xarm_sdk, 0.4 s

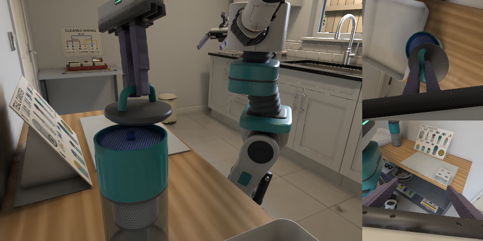R 314 -261 336, 19 85 -48, 97 -24 -4, 128. L 166 744 325, -23 26 -94, 93 -22 -29, 13. Camera -69 1130 429, 34 -87 -34, -93 -37 1
right.set_servo_cartesian([313.8, -261.5, 335.8, -174.8, -61.0, 71.5])
right.set_gripper_position(850)
left.set_servo_cartesian([166.1, 743.9, 324.8, -162.8, -11.3, 73.4])
left.set_gripper_position(85)

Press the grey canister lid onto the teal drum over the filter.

right.set_servo_cartesian([313.7, -261.4, 335.8, -174.8, -61.0, 71.5])
left.set_servo_cartesian([156.7, 788.3, 313.1, -162.9, -11.1, 72.3])
left.set_gripper_position(0)
